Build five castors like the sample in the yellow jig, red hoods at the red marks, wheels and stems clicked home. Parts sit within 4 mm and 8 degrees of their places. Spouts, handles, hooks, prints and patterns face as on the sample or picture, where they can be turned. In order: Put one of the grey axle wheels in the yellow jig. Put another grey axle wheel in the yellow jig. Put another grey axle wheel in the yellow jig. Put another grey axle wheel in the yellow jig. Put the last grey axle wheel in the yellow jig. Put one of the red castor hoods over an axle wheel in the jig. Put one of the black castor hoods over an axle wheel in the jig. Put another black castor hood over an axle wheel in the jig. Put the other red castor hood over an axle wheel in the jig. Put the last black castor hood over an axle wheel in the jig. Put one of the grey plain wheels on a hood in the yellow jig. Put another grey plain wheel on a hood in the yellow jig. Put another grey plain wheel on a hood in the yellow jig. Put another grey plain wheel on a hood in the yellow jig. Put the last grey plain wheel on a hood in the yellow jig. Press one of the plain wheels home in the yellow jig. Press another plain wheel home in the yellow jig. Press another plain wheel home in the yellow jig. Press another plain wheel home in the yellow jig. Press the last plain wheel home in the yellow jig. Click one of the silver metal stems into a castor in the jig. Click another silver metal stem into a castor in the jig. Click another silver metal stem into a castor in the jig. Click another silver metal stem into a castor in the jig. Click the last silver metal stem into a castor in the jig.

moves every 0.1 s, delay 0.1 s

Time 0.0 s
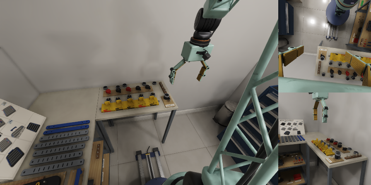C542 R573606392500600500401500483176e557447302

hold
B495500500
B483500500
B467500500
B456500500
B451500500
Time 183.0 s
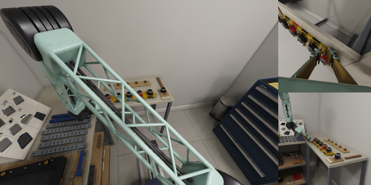C542 R430684417528558576419557486023e433521333

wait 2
R497495493
R494487486
R492472479
R495462477
R498458480
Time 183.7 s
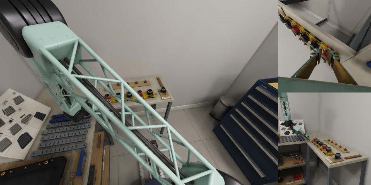C542 R428676411527558577419557486023e433516328

R501462485500501499500
R502471492
R501481495
R500491498
hold
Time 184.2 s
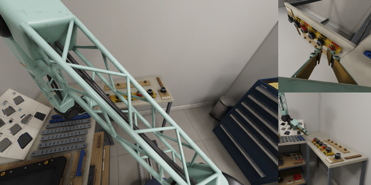C542 R428661405528558576419557486023e439501318

hold
hold
hold
hold
hold
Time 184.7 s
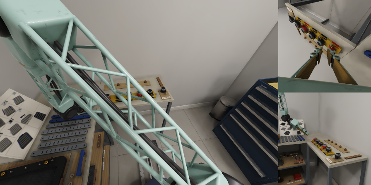C542 R428661405528558576419558486023e439501318

hold
hold
hold
hold
hold
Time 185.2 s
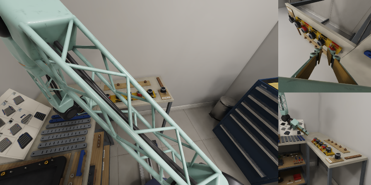C542 R428661405528558577419558486023e439501318

done
